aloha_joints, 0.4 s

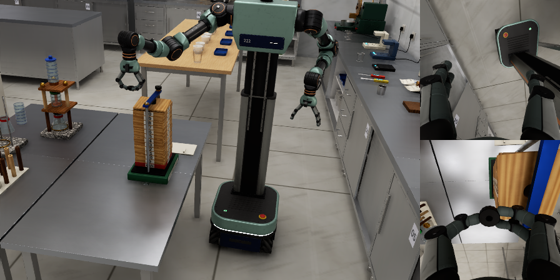R joints 46 39 63 29 -113 -112, 552 -550 432, 0 0 -100, -7 100 0, 21, tips 0 -22 130, 12 18 130, -12 15 130. L joints -59 23 137 12 -77 92, 124 281 207, 0 0 -100, -27 -96 0, 126, tips 0 75 145, 12 -74 147, -12 -74 147. Torso joints 891. Base. Camera 2212 133 1085, -88 -16 -45, -20 98 4
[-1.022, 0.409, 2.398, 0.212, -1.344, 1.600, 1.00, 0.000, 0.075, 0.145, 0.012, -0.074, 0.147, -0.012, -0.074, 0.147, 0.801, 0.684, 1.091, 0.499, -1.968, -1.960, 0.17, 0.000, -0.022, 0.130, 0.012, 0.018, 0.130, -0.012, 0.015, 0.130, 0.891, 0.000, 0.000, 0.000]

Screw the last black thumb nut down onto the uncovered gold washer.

[-1.022, 0.410, 2.397, 0.213, -1.344, 1.601, 1.00, 0.000, 0.075, 0.145, 0.012, -0.074, 0.147, -0.012, -0.074, 0.147, 0.867, 0.566, 1.049, 0.381, -1.966, -2.112, 0.05, 0.000, -0.016, 0.127, 0.012, 0.011, 0.127, -0.012, 0.011, 0.128, 0.891, 0.000, 0.000, 0.000]
